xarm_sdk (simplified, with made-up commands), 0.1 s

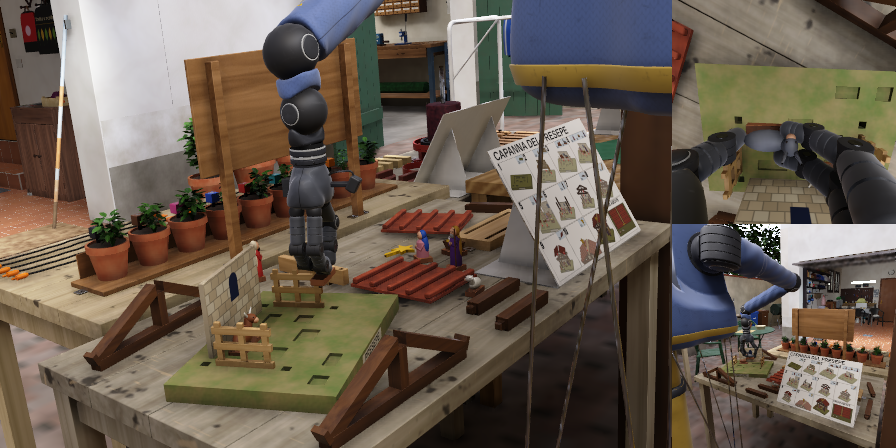R 503 274 146, 1 0 -100, -57 82 -1, 35, tips 0 -55 177, 15 5 171, -15 -1 168. Base. Camera -525 957 554, 79 -56 -26, -60 -80 -9
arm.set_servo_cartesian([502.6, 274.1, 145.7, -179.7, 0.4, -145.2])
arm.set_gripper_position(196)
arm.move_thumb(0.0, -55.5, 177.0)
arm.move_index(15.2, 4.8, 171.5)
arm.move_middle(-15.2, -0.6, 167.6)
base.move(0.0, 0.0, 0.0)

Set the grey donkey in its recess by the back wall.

arm.set_servo_cartesian([541.7, 300.3, 185.2, -178.6, 0.1, -145.6])
arm.set_gripper_position(115)
arm.move_thumb(0.0, -43.5, 176.2)
arm.move_index(15.2, -4.1, 167.0)
arm.move_middle(-15.2, -6.9, 163.7)
base.move(0.0, 0.1, 0.0)
